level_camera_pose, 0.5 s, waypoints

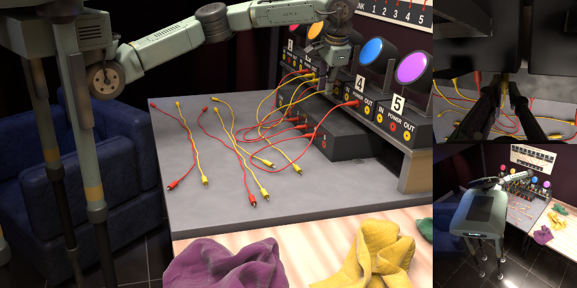R 322 359 1109, 2 96 27, 20 26 -95, 12. Base. Camera 516, 0 44 90, 100 0 0
R581590527502596527520526405012 B500500500

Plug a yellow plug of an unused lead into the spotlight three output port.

R584590528504596527521526406000
